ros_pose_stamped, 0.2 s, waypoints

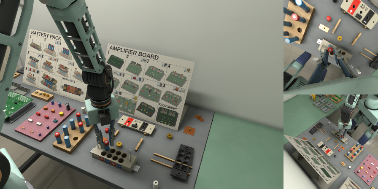R 372 94 80, 1 -1 -100, 90 -43 1, 22. Base. Camera 81 -350 675, 58 55 -59, 70 -72 2
pose: {position: {x: 0.3716, y: 0.0943, z: 0.0803}, orientation: {x: 0.844, y: 0.536, z: 0.000, w: 0.005}}
gripper: {position: 0.0221}
base: {forward: 0.0000, left: 0.0000, turn_left: 0.000}

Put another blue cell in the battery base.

pose: {position: {x: 0.3709, y: 0.0950, z: 0.0963}, orientation: {x: 0.844, y: 0.536, z: 0.000, w: 0.005}}
gripper: {position: 0.0281}
